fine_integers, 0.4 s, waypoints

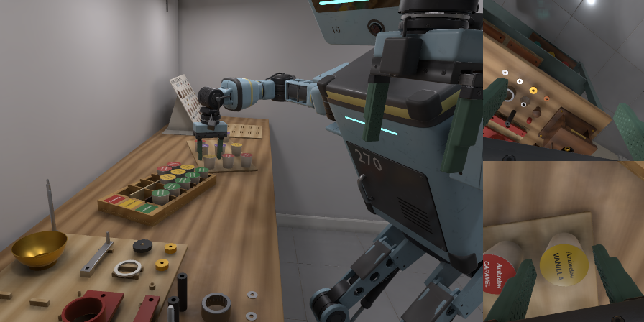R 403 -520 52, -1 -1 -100, 100 2 -1, 59. L 385 311 327, 0 0 -100, 0 100 0, 110. Base. Camera 693 600 421, -33 -89 -31, -94 33 5
40285,-52034,5235,21948,22447,-149,5950,38518,31058,32728,-4,31414,1,11000,0,0,0

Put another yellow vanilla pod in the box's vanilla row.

40284,-52035,5235,21945,22445,-136,4166,38513,31061,32727,-4,31414,0,11000,-1,-1,0
